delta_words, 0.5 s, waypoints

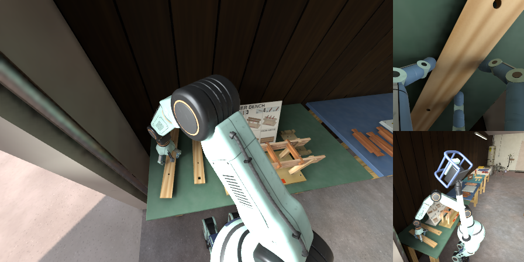R -158 681 349, -1 100 0, -100 -1 0, 72, tips 0 -47 146, 36 22 146, -37 22 146. Base. Head -10 52. Camera 709, 0 79 62, 100 0 0

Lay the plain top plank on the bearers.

R right 6 up 92 away 2 tipaway 0 close 15t500506499i497494500m503495500 B500500500
